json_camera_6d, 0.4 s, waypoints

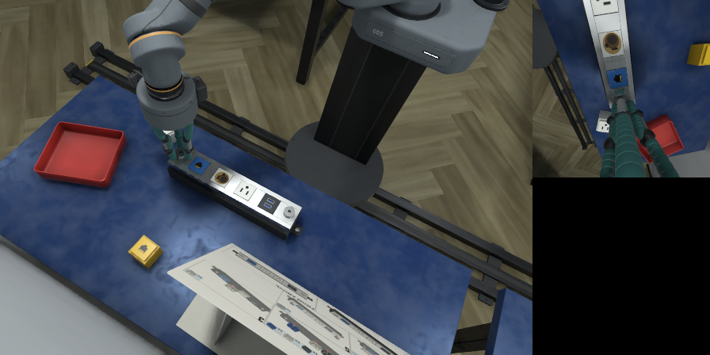R -189 -58 788, -8 49 87, 7 87 -49, 22. Camera 751, 8 -48 -87
{"arm": {"position": [-0.189, -0.058, 0.788], "rotation": [0.994, -0.024, 0.106, 0.073, 0.871, -0.486], "gripper": 0.022}}

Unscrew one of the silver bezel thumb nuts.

{"arm": {"position": [-0.190, -0.058, 0.786], "rotation": [0.989, 0.149, 0.009, -0.125, 0.859, -0.497], "gripper": 0.032}}
